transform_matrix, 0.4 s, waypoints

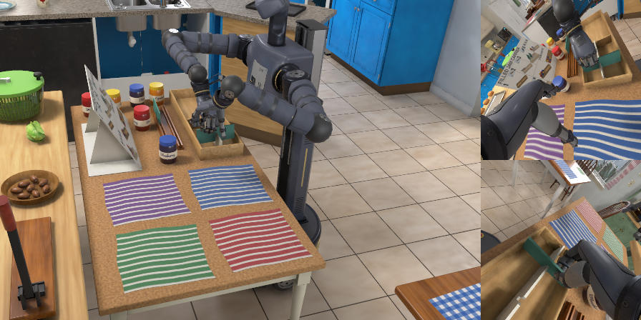R 365 101 85, 3 -5 -100, -13 99 -5, 1, tips 13 38 124, 21 55 125, 4 53 127, -12 49 120, -28 49 109. L 450 320 213, 0 0 -100, -35 94 0, 96, tips 15 12 123, 21 -106 124, 4 -106 125, -13 -107 122, -28 -104 102. Base. Camera 1034 1752 1035, -37 -77 -52, -91 41 5
right matrix: -0.991 -0.133 0.029 0.365 -0.135 0.990 -0.048 0.101 -0.022 -0.052 -0.998 0.085; gripper: 0.001; thumb: 0.013 0.038 0.124; index: 0.021 0.055 0.125; middle: 0.004 0.053 0.127; ring: -0.012 0.049 0.120; little: -0.028 0.049 0.109
left matrix: -0.938 -0.347 0.000 0.450 -0.347 0.938 0.001 0.320 -0.001 0.001 -1.000 0.213; gripper: 0.096; thumb: 0.015 0.012 0.123; index: 0.021 -0.106 0.124; middle: 0.004 -0.106 0.125; ring: -0.013 -0.107 0.122; little: -0.028 -0.104 0.102
base: 0.000 0.000 0.000

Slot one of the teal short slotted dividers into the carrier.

right matrix: -0.991 -0.132 0.031 0.365 -0.133 0.990 -0.051 0.101 -0.024 -0.054 -0.998 0.076; gripper: 0.000; thumb: 0.014 0.048 0.122; index: 0.020 0.049 0.123; middle: 0.004 0.051 0.126; ring: -0.012 0.047 0.119; little: -0.028 0.050 0.109
left matrix: -0.938 -0.346 0.000 0.450 -0.346 0.938 0.001 0.320 -0.001 0.001 -1.000 0.213
